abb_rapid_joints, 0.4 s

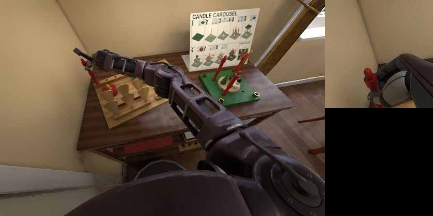R joints 80 -8 -84 50 41 -35 109, 657 244 138, 17 80 -58, 98 -20 0, 11, tips 13 25 105, 20 48 106, 5 49 106, -8 34 55, -18 33 50. Torso joints 535. Base. Camera 120 -16 483, 53 -12 -84, -22 -98 0
MoveAbsJ [80.4,-8.1,-83.7,50.4,41.1,-34.6,108.8], vmax, fine, tool0;
g_MoveTo 10.8;
Set_thumb [12.6,25.3,105.0];
Set_index [20.2,48.2,105.8];
Set_middle [5.3,49.1,105.5];
Set_ring [-8.5,33.6,55.0];
Set_little [-18.0,32.9,49.7];
Set_torso [535.3];
Set_base [0.0,0.0,0.0];

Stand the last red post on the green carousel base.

MoveAbsJ [81.8,-8.0,-82.9,51.1,42.5,-36.1,108.1], vmax, fine, tool0;
g_MoveTo 0.0;
Set_thumb [13.5,33.5,103.2];
Set_index [19.2,44.2,104.8];
Set_middle [5.3,45.2,104.6];
Set_ring [-8.5,33.6,52.0];
Set_little [-17.2,32.9,46.7];
